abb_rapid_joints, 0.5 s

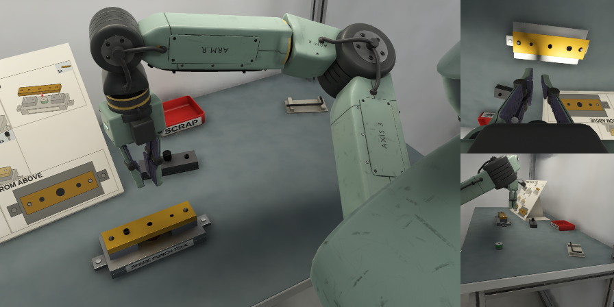R joints 43 116 -70 106 -60 100 74, 630 126 110, 1 -1 -100, 5 100 -1, 16. Torso joints 572. Base. Camera 113 305 587, 63 -44 -64, -58 -81 -2
MoveAbsJ [42.9,115.6,-70.3,106.3,-60.0,100.3,73.6], vmax, fine, tool0;
g_MoveTo 16.0;
Set_torso [571.6];
Set_base [0.0,0.0,0.0];

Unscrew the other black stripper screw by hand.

MoveAbsJ [36.7,115.2,-69.8,109.6,-59.2,98.8,140.6], vmax, fine, tool0;
Set_torso [572.6];
